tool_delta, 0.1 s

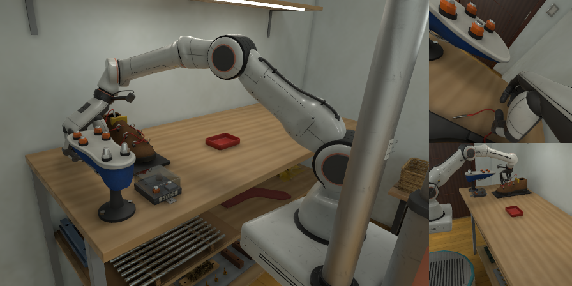R -383 417 853, 3 100 4, -76 5 -65, 8, tips 24 46 154, 25 89 157, 9 61 105, -14 57 94, -30 55 85. Base. Camera 445, 2 37 93, 100 -4 0

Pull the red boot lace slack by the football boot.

R502499508501500490498t500501500i500498500m500500500r500501499l500501500 B500500500
